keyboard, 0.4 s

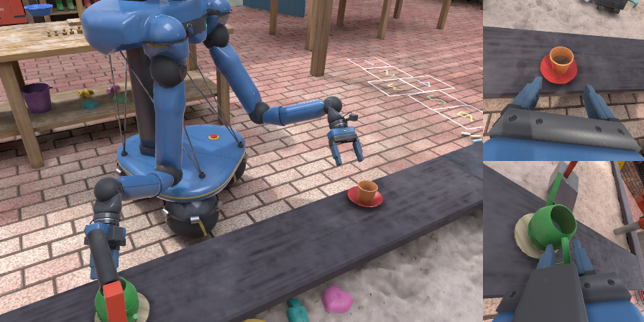R -342 750 647, 9 56 -82, -51 -68 -52, 38. L 404 738 1177, 23 64 -73, -96 0 -29, 80. Camera 849, 0 53 84, 100 -1 0

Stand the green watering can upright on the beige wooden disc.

R> a2 r13 w18 z5
